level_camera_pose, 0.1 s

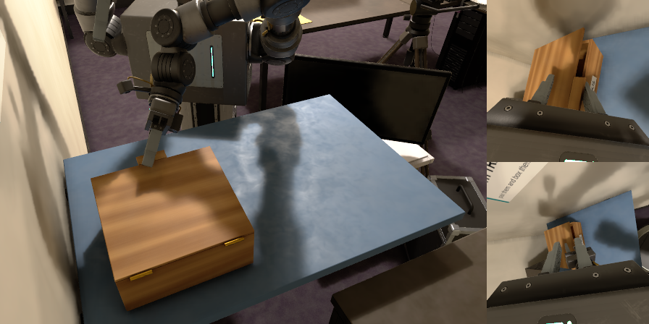R -267 290 695, -18 81 -56, -36 48 80, 26. L -194 514 587, -22 61 -76, -30 70 65, 52. Base. Camera 652, 0 66 75, 100 0 0
R433573424482581444464548580026 L452629397478561424470570565052 B500500500

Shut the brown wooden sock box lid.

L452632397478561424470570565052
